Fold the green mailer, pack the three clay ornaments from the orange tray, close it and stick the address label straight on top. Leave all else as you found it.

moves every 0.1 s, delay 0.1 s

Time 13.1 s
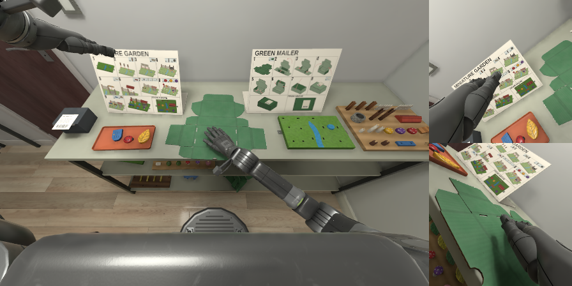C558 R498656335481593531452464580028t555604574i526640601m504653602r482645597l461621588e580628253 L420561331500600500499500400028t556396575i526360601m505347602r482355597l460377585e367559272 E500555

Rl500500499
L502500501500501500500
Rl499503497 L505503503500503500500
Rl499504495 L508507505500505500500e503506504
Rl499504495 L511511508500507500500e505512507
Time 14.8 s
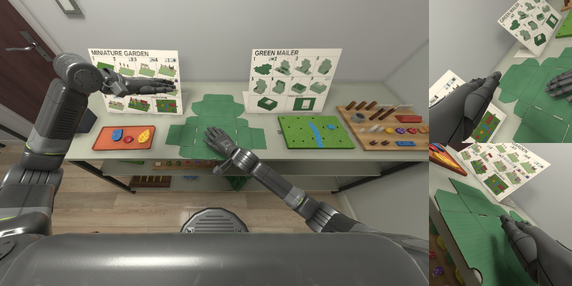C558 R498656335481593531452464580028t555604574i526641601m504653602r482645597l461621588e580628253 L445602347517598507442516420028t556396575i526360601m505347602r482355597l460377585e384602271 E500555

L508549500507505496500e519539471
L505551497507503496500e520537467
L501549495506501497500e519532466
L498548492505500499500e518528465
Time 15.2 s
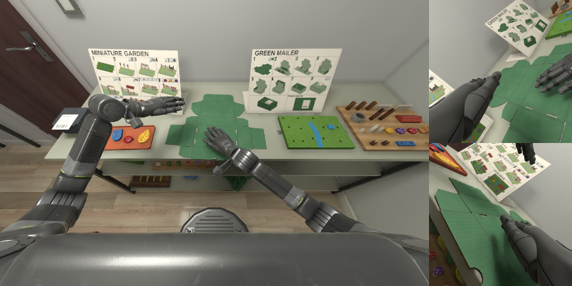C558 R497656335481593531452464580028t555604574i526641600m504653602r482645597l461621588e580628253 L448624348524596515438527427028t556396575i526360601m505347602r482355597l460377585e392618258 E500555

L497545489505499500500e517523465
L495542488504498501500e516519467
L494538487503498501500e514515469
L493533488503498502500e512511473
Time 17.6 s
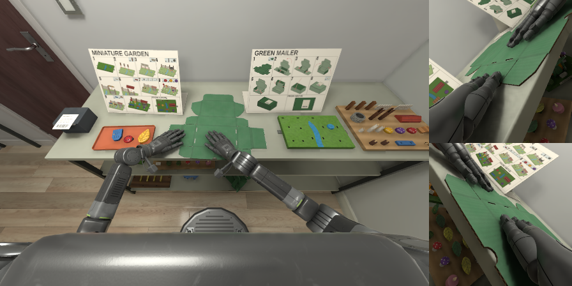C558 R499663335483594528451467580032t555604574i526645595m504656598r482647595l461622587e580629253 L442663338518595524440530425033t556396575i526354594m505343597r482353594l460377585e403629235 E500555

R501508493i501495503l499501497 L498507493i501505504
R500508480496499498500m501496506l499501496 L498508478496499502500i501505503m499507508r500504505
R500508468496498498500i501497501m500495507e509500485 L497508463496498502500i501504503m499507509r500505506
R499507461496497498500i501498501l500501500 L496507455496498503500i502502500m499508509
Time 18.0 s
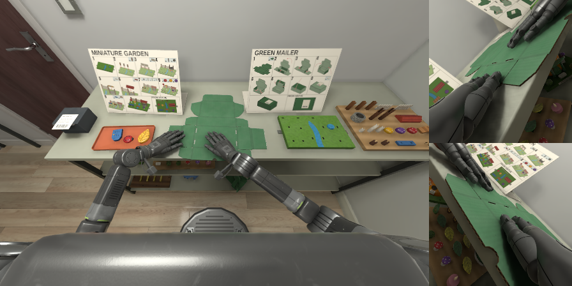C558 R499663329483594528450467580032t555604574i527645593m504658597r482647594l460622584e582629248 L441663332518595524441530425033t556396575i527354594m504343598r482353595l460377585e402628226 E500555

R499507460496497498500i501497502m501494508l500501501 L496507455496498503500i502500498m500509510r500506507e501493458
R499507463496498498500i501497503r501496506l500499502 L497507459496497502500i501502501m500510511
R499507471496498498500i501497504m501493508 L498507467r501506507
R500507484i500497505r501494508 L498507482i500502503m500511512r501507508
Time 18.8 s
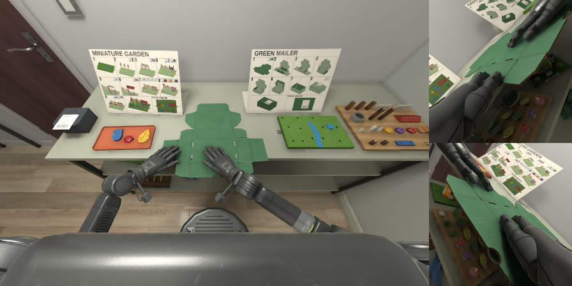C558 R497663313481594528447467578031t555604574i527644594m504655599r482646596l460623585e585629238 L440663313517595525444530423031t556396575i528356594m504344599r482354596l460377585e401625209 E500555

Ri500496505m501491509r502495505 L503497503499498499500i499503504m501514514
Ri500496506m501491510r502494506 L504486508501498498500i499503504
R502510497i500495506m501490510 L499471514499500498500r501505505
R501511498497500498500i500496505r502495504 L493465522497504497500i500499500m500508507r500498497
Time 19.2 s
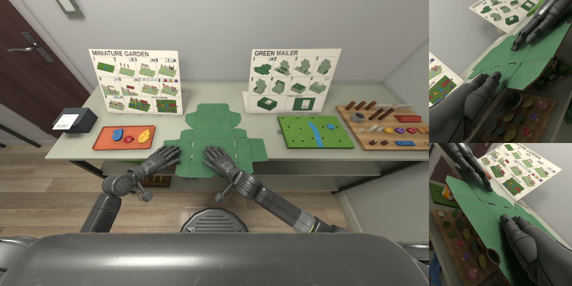C558 R497663313481594528447466578030t555604574i527643597m504654601r482645598l460623585e585629238 L441658315519594528447533422024t556396575i527359598m505356611r483360603l460377585e401625211 E500555

R500513503500499501500i500497504m501490510r502496503 L489474532496508494500m500493494r500495495e475497545
R498515506503498504500i500497504m501490510r502496502 L487489539495512492500i500498498m500491491r500495494e477495554
R498515509505498505500m501491509r502498501 L486497542494513490500m500491492e484494557
R497513509504499503500i500498503r501498500 L485499543494513490500m500495494r500499498e492494558
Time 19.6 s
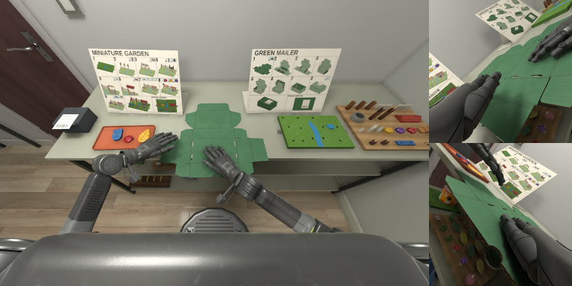C558 R497664315475590536448456573028t555604574i527643598m505652603r482644599l460623585e585630234 L437649329530593519440534428027t556396575i527357597m505351606r483356599l460377585e392623233 E500555

Rt499500500m501493508r501498500 L486500543495513490500
R500508504500500499500i499498502m500493507r501497501 L487500541495512490500
R501508506507500498500t499500501m500494507r500499500 L488500536496511491500m500501500
R501509509513501498500t500500501 L492500527497508494500m500501500
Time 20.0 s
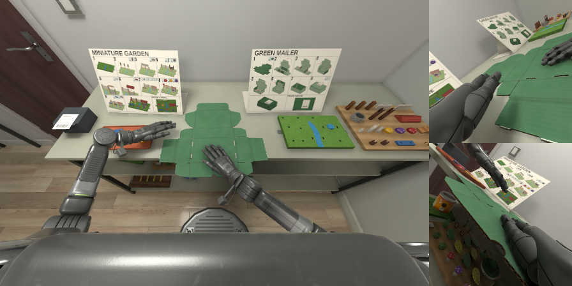C558 R496665318471586543449449569027t555604574i527642599m505650605r484641599l460623585e582631230 L432649345546589504432538437028t556396575i527357597m505350606r483355597l460377585e394620257 E500555

R501508510516501498500i499499501m500495505r499501501 L496500514498504497500m500496495
R501508510517501498500m500497503r499501501
R501508511518501498500t500499501i499499500m499499501
R502507512518501498500m500498501r500501499
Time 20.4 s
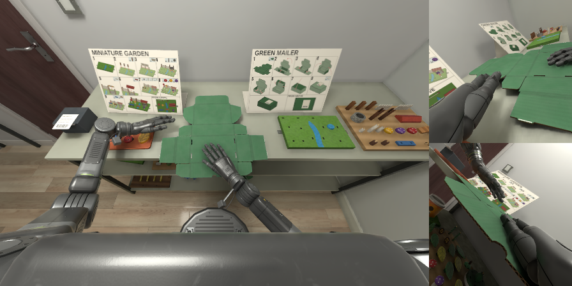C558 R496666322471572563449433553026t555605574i526641599m505650606r483643599l460623585e566634217 L431649350550586499430540441028t556396575i527357597m505350607r483355597l460377585e395618263 E500555

R502507512517501498500t501499502i500501499m500499501r500502498
R502506511517501498500t500499502i500499500m499496503
R502505511517502498500t500499502i500500501m499497502 L501500502
R502504512518502498500t501498502i500500501m499497502 L501500502
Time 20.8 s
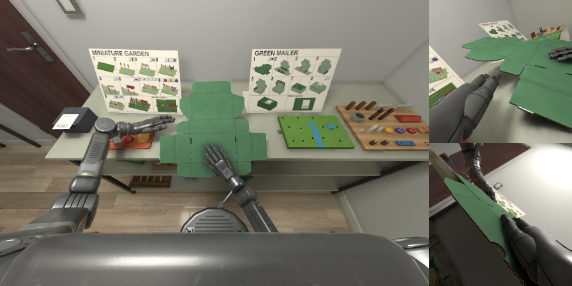C558 R496665326471552580449421533027t554605574i526642597m504652604r482644597l460623585e548635213 L431649350550587499430540440028t556396575i527357597m505350606r483355597l460377585e395618263 E500555

R502504513518501498500t502498502m500497503e479502516
R502503512515502499500i500500499m500495505e490503517
R502504509508502498500i501500500r500499502e495502511
R502505506502502498500m500495505e497500505
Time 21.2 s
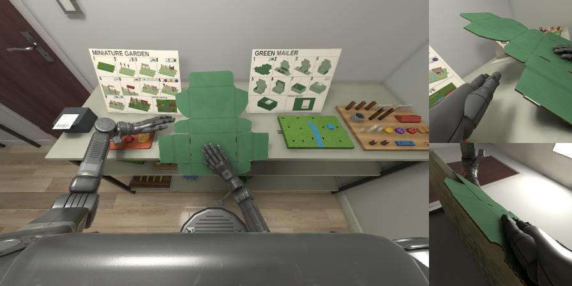C558 R496663329472531591449415513028t554605574i526644596m505652602r483645597l460623585e543636218 L431649350550587499430540440028t556396575i527357597m505350606r483355597l460377585e396618263 E500555

Rt502498503i500498501r500499501l501500500
Ri500499501m500495506
Rt503497503
Rm500496505
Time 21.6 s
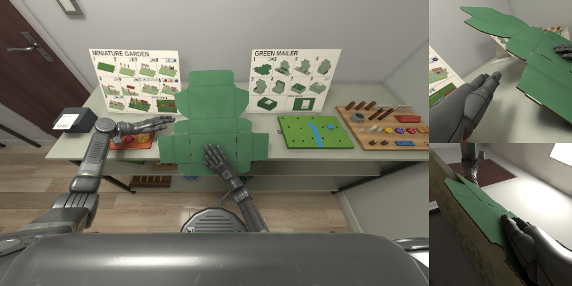C558 R496664329472530591449415512028t554605574i527644596m504653602r482645597l460623585e543636218 L431649350550587499430540440028t556396575i527357597m505350606r483355597l460377585e396618263 E500555

Rt504497503m501497504 L501500503
Ri500499500r500499502
Rt504496503i500499500
Rt504496503i500499501r500499502l499500501
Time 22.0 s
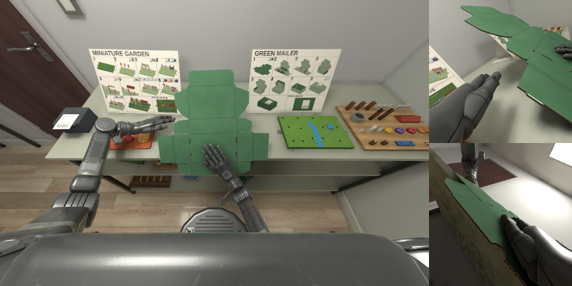C558 R496664329472530591449415512029t555605574i527644596m504653602r482645597l461623585e543636218 L431649351550587499430540440028t556396575i527357597m505350606r483355597l460377585e396618264 E500555

Ri500499502r500500501
hold
Rt506496503i500499501r500499501l500501499 L503500502500501500500
Rr500499501 L515498507499505501500
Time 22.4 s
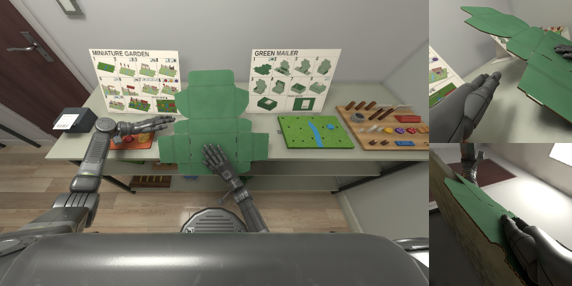C558 R496664329472530591449415512029t554604574i527644597m505653603r483645598l460623585e543636218 L431649351550587499430540440028t556396575i527357597m505350606r483355597l460377585e396618264 E500555

Rr500500499 L529495512498509501500
R502505506t503497503 L540492517498512500500
L546490518498514500500
Ri499500501 L549488518498513501500m500501500
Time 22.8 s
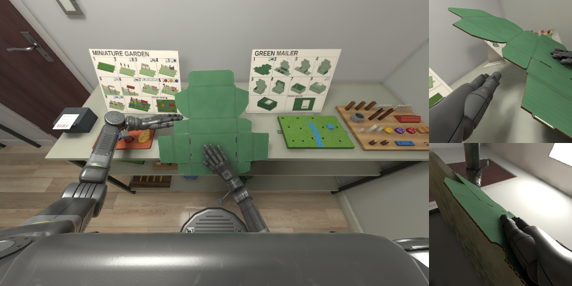C558 R496664329472530591449415512029t555604574i527643597m505653603r483644599l460624584e544636218 L444647355549587490422538450028t556396575i527357597m505350606r483355597l460377585e404615277 E500555

Rm499497502r499501498 L548487516498510501500m500497496
Rr499501498 L549485514499508501500
Ri500501499m499498501r499501497 L547484513500507501500
Rt502497503i501500500r499501497 L541486512500505501500
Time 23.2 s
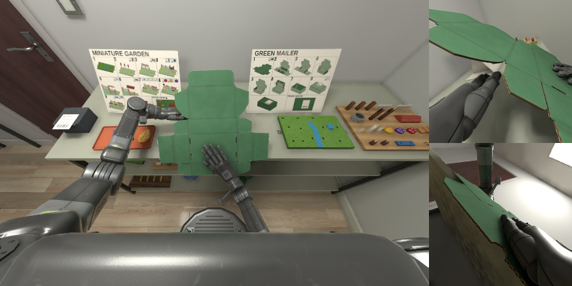C558 R496664329472530591449415512029t555604574i526644597m504652603r482644599l460624584e543636218 L464641360545587481415536462028t556396575i527357597m505350607r483355597l460377585e415610289 E500555

Rm500499501r499501496 L533489510500504500500
Rt503496503i500501498r499502496 L520494507500502500500
Rt504496503i500499500r499503494 L507498503
Rt505496503r500500498
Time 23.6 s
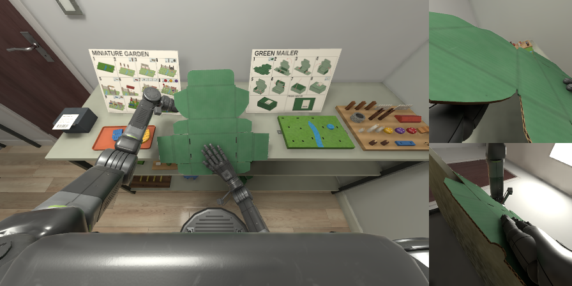C558 R495664329472530591449415512030t554604574i527645596m505654601r482646595l460624584e543636218 L475637363544587479413535466028t556396575i527357597m505350607r483355597l460377585e420608293 E500555

Rt506496503i500499501r501498503
Rt499499504i500500499
Rt503497503i500499501m499498503r501498504
R503506504495503497500t499498503i500500499r500499502 L501499501500501500500
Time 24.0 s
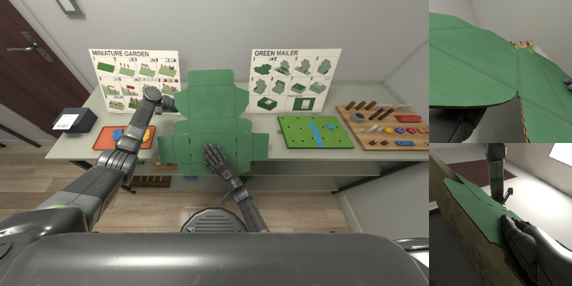C558 R496664329471530591449415512030t555604574i527644597m504653601r482646596l460624584e543636218 L475637363544587479413536466028t556396575i527357597m505350607r483355597l460377585e420608293 E500555

R505506500488504496500t497499503i500499500m500496505r500500501e510499489 L501496498499502500500
R506507496483505494500t499499503i500500499m500497504r500499501e517498484 L501494496499503500500
R507508495481506493500t500498503i500499499e518497485 L501493496499503500500
R508509494480506493500t499499503i501500498 L501493496499504500500
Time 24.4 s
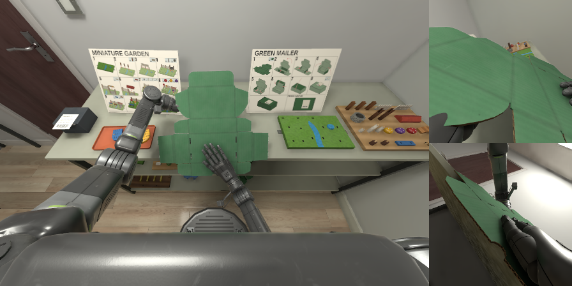C558 R496664326476545586446420527030t553604575i526645596m504654601r482646596l460624584e549635212 L475635361543587477412535468028t554396575i527357597m505350607r483355597l460377585e420608293 E500555

R507510494480505494500t498499502i501500498m500497504 L502494495499504500500t502500499
R507511494479504495500i501501497m500496505r500498502 L502496494499504500500
R507512494477504495500t498500501i501499499r500496505 L502499493500505499500t505501498
R507513494477503496500t500500501i502500498m501493509r501495507l500499502 L501503492500505499500t506501498
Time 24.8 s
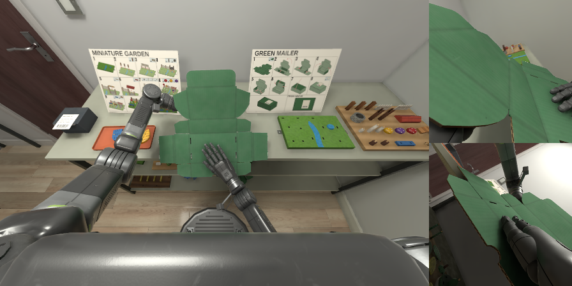C558 R498665322481566573444431547034t552604575i526648592m504658596r482649592l460625583e562634212 L476633358542587474410535473027t551395575i527357597m505350607r483355597l460377585e420608293 E500555

R506513494476502496500i502500497m501492510 L501506491500504500500t507502498
R506512493476502496500t498499502i502500497m501491510r500495506 L501509490t508502499
R505510492476502496500i501500498m500491511r500493508l500499500 L501512489499501500500t508502499
R505509492476502496500t498498504i500497503m500490511r500493508 L500514486498500500500
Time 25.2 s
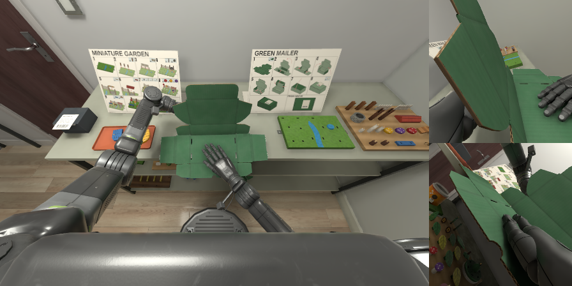C558 R498666318482583553444447564032t552606572i528648589m504658596r482648594l460624584e575633222 L476636354541587472409535476027t554395574i527357597m505350606r483355597l460377585e419610290 E500555

R505507492476501496500t499498505i499496507m501489512r500493508l500499501 L500515482497500502500t506502499
R504507492479501497500t499497505i498494509m501488512r500493508 L498515476497499505500t504502500
R503509494485501498500t498497506i499497505m500488512r500494507 L497512470496499508500t504502500
R503512495490501499500i499497504r500493508 L495509465495499512500t503502501
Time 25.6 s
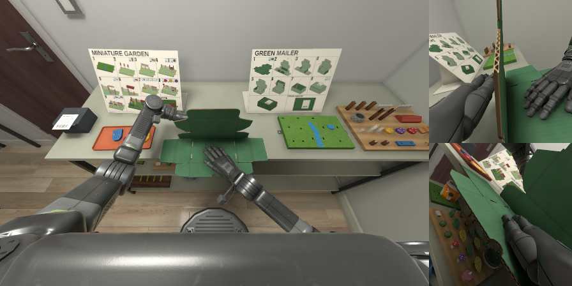C558 R498664314481593531444464575031t553604575i528646593m504656598r483646596l460623585e580632231 L475642345537587468408529474028t558396573i527357597m505350606r483355597l460377585e415616282 E500555

R503516497495500499500t499499503i499496505m500489512 L494506466495499516500t503502502
R503518498497500498500i499496505 L494502471497499518500
R503518499497501498500t498500502i499498504m501488512 L495499479499500518500t501501502
R503518498496501498500t499499502m501487513 L498496490501501518500
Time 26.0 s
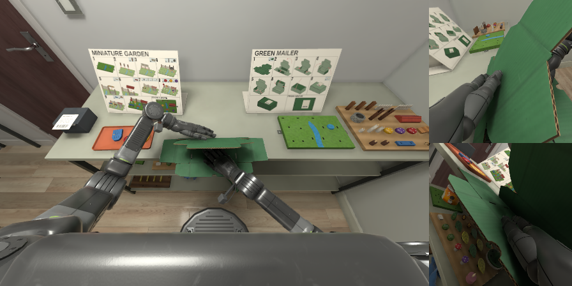C558 R497665315477592532445461574031t552605575i527645594m504655599r482646596l460623585e581631230 L472645331517592464405506471029t559397574i527357596m505350606r483355597l460377585e408618277 E500555

R503517498t498499502i499496505 L502495499502503518500t501501501m500497496
Rt499499502i499495505r501492509 L503497503501503516500t500500501
Rt498500502i499495505m502487513 L503500502500502509500t499499500
Rt497500502i499496505r501491509 Lt496498499i501502503m500499498
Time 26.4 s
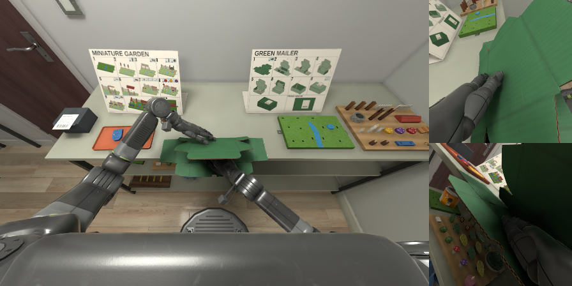C558 R497665315476591534446458573030t551605575i527645595m504655600r482646596l460623585e580632229 L471642331496594467405486472032t559398575i526354594m504347603r483355597l460377585e409614281 E500555

Rt499499501i499495506m502487514 L501504500m500499497
Rm502486514r501491509 Li502503504m501499497
Rt501498501m502485515 L500507500i502504505m501499497
Rt499500501i499495506r501491509 L499512500m500499496
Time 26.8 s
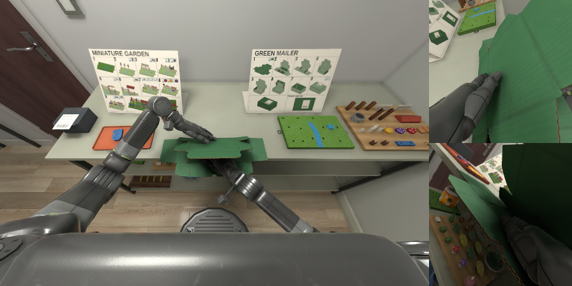C558 R497665315476591534446458573030t551605575i527645595m504655600r482646596l460623585e580632229 L471642331496594467405486472030t556396574i527354594m505347603r483355597l460377585e409614281 E500555

L497517500i501505506
Rm502485515r501491510 L496520499i500505506
Rt497500501i499494507 L497518499t499500500i499506508m500500498
Rt498500501r501490510 Lt499500501i497507509m499501500
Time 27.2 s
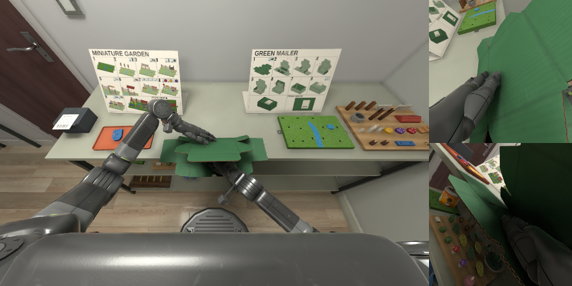C558 R497665315476591534446458573030t551605575i527645595m504655601r482646597l460623585e580632229 L470646331498595468405489472034t556396573i530350589m505344596r483355597l460377585e408616280 E500555

Rm502485514 L498512499i496510513
Ri499493507 Li496511514m499503503
Rt498500500m502485514 Li495512516m499503504
Ri499494506m502484515 Lt499501502i495514517m499503505
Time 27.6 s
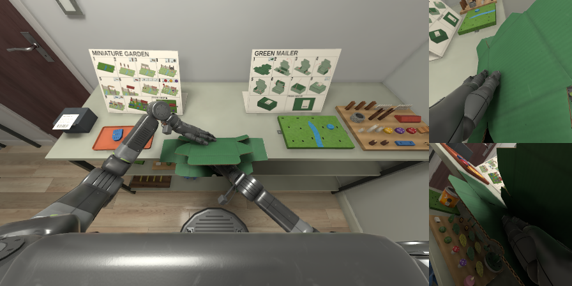C558 R497665315476591535446458573029t550605575i527644596m504654601r482645597l460623585e580632229 L470646331499595468405490472034t556396573i530350587m505344595r483355597l460377585e408616279 E500555

Ri499494506 Li494514517m499503506
Rt499501500r502490509 Li494516518m499504506
Lm499504506
Ri499493507m502483515 Lt499500501
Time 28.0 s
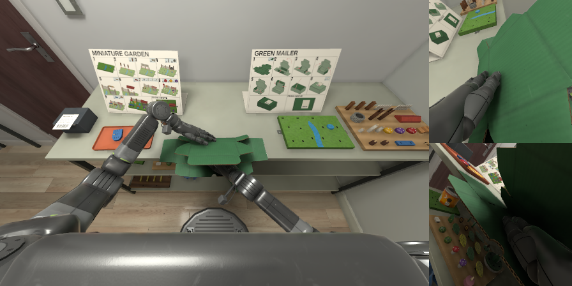C558 R497665316476591535446458573028t549606575i527644596m504654601r482645597l460623585e580632229 L470646331500595468405491472034t555396575i528351590m504344598r483355597l460377585e408616279 E500555

Rt501500500r501489511 Lt498500501i494519519m500504506
Rt502499500i498493508 Lt499500501i494520520
Rt504499500i498493508 Li495521520m500504506
Rt505498500r501490510 Li496522520m500506507
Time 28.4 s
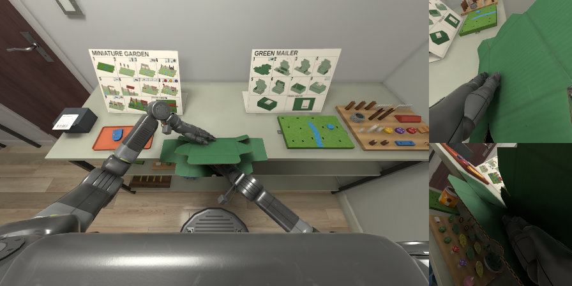C558 R497665316476591535446458573028t551605575i527644596m504654601r483645597l460623585e580632229 L470646332500595468405491472033t554396575i526353592m504344599r483355597l460377585e408616279 E500555

Rm502483515 Lt501500500i496522521m500506507
Rt503499500 Li496522521m500505506
Rm502483516 L496512497497502508500i497521519m500506507
Rt502499500i498492508 Lt501500499i497523520
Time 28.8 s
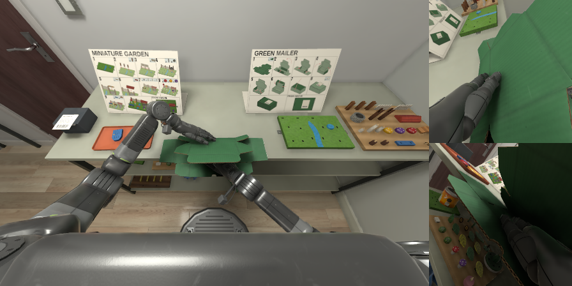C558 R497665316476591535446458573030t555604574i527644596m505654601r483645597l460623585e580632229 L470646332501595469405491471031t555396575i526354594m504346601r483355597l460377585e408616279 E500555

Rr501491510 Li497524521m501505505
Lt500500499
Rt501500500 Li497524520m501505505
Rr501492509 Li497525521m500506506
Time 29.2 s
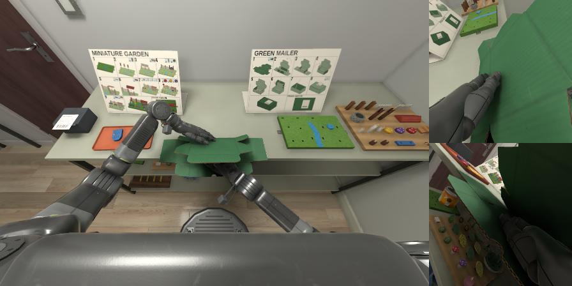C558 R497665315476591535446458573030t556604574i527644596m505654602r483645598l460623585e580632229 L471646332500595469405491471031t555396574i526355594m504346601r483355597l460377585e408616279 E500555

Li498525521
Li498525521
Rt501500500i498492509m501482516r501490510 L495513496i498526521m501505506
Rr500491509
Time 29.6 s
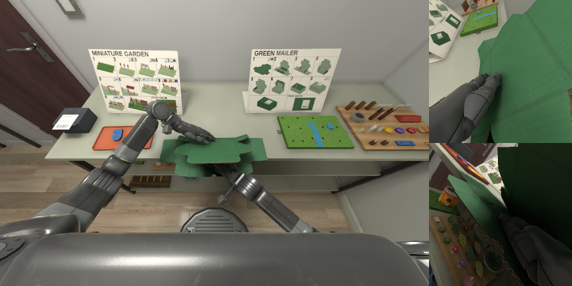C558 R497665315476591535446457573030t557604574i527644596m505654602r483645598l460623585e580632229 L471646332501595469405491471030t555396574i526355595m504347602r483355597l460377585e408616279 E500555

Rt501499500 Li498526521
Ri497493508r500492507
Rt499500500i498493507
Ri498493507r501491508
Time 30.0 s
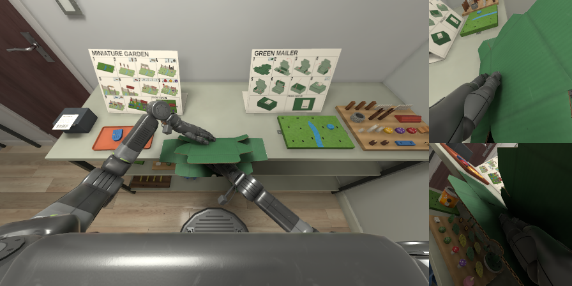C558 R497665315476590535446457573030t557603574i527644597m504654602r482645598l460623585e580632229 L471646332501595469405491471030t555396574i527355595m505347602r483355597l460377585e408616279 E500555

Ri498492508 Lm500505505
Rr501491509
Ri498492508r501490509
hold
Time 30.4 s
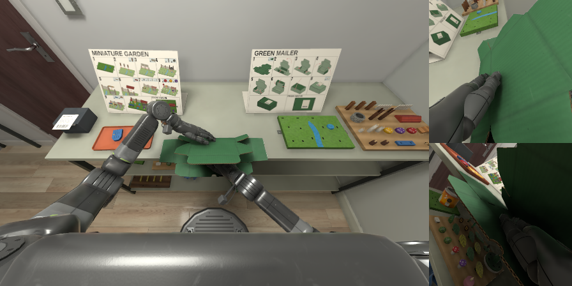C558 R497665315475590535446457573030t556604574i527644597m504653602r482644598l460623585e580632229 L471646332500595469405491471030t555396574i527356596m505347602r483355597l460377585e408616279 E500555

Ri498491508
Rr501489510
hold
hold
Ri498492508 Lm500504505
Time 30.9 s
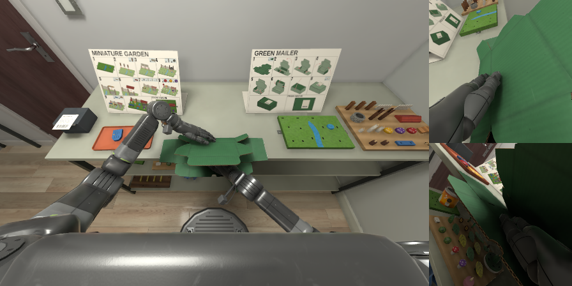C558 R497665315476590535446457573029t556604574i527643597m504653602r482644598l460623585e580632229 L471646332500595469405491471030t555396574i527356596m505347602r483355597l460377585e408616279 E500555

hold
Rr501490510
Ri498492509
Li497525520m500505505
Ri498491509r501491510
Lm500504504
Rr501492509
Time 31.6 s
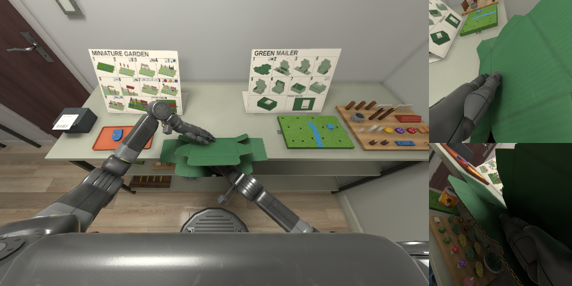C558 R497665315476590535446457573030t556604574i527643597m504653602r482644598l460623585e580632229 L471646332500595469405491471030t555396574i527356596m504347602r483355597l460377585e408616279 E500555

Rr501492508 Li498524520m500504504
Rm502483515r501490510
Ri498492509 Lm500504504
Rr501491509
hold
Ri498491509
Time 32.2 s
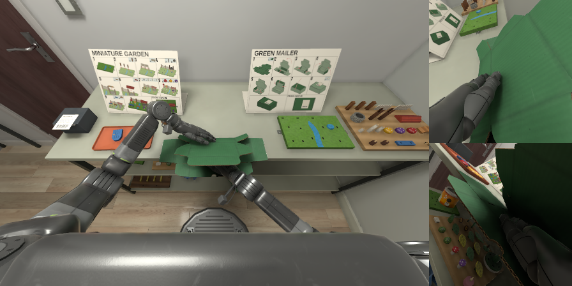C558 R497665315476590535446457573030t556604574i527643597m504653602r482644598l460623585e580632229 L471646332500595469405491471030t555396574i527356596m504347602r483355597l460377585e408616279 E500555

Li498525520
Rr501491508
Ri498492508
Ri498493507r500492507
Li497525520
Ri498492508
Rr501491508
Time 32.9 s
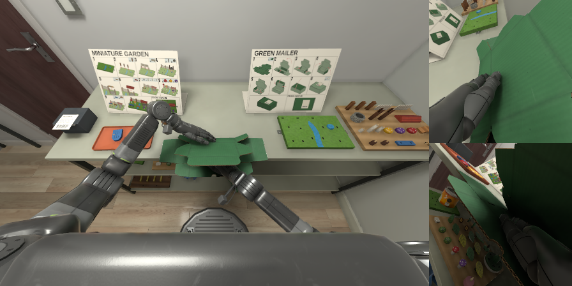C558 R497665315475591535446457573030t556604574i527644597m504653602r483644597l460623585e580632229 L471646332500595469405491471030t555396574i527356596m504347602r483355597l460377585e408616279 E500555

Rr501491509
Rr501492508
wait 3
Rr500492509 Lm500504505
Ri498491508
hold
Lm500504504
hold
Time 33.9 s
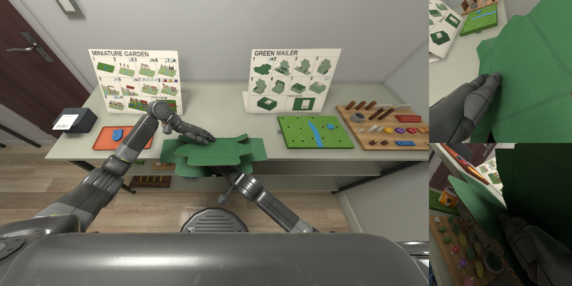C558 R497665315476590535446457573030t556604574i527643596m504653602r482645598l460623585e580632229 L471646332500595469405491471030t555396574i527356596m504347602r483355597l460377585e408616279 E500555

Rr501492508
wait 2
Ri498492509r500492508
Rm501483515 Lm500503504
Ri498491509
Ri498491509
Rr500492507 Li498526521m500503503
Ri498491509 Lm500504504
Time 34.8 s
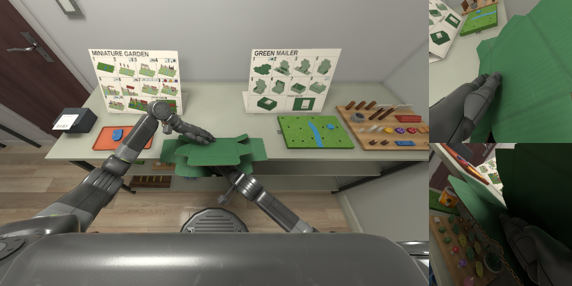C558 R497665315476590535446457573030t556604574i527643597m504653602r482644598l460623585e580632229 L471646332500595469405491471030t555396574i527356596m504347602r483355597l460377585e408616279 E500555

hold
Rr501492508 Lm500503503
Rr501491509
hold
Rr501492509
hold
Rr500493508
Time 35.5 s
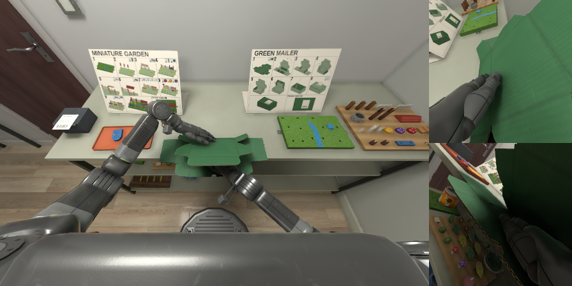C558 R497665315475590535446457573030t556604574i527643597m504653602r482645598l460623585e580632229 L471646332500595469405491471030t555396574i527356596m504347602r483355597l460377585e408616279 E500555

hold
Rr500493507 Li498527521
Rr500494507
hold
Rr501492508 Li497527521
R503517495r501493507 L495513495
